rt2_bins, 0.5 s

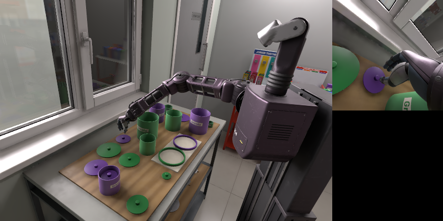R 610 -340 80, 5 -5 -100, 72 -69 8, 23, tips 13 22 104, 20 57 106, 5 57 105, -8 34 55, -18 33 50. Base. Camera 399 581 667, -2 -90 -43, -100 -2 9

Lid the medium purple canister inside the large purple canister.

0 129 124 123 128 128 127 183 128 128 128 128 128 128 128 128 128 128 128 128 128 128 128 128 128 128
